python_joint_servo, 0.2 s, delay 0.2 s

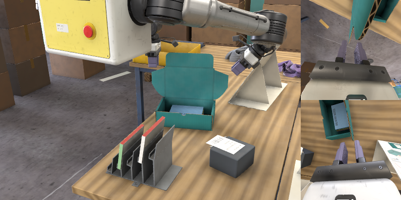R joints 70 35 -92 55 128 -75 -102, 603 -231 1069, -23 63 -74, 94 33 -1, 22. L joints 84 31 -110 105 79 -69 6, 473 116 1081, -1 -1 -100, -94 -35 1, 24. Torso joints 562. Base. Camera -737 -721 1535, 75 53 -40, 57 -82 -3
right.servo_j([1.230, 0.605, -1.603, 0.954, 2.237, -1.300, -1.782])
right.gripper.move(0.022)
left.servo_j([1.466, 0.545, -1.917, 1.824, 1.382, -1.206, 0.112])
left.gripper.move(0.024)
torso.move(0.562)
base.move(0.000, 0.000, 0.000)

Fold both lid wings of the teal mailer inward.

right.servo_j([1.187, 0.559, -1.605, 0.933, 2.224, -1.269, -1.792])
left.servo_j([1.417, 0.522, -1.955, 1.768, 1.341, -1.149, 0.104])
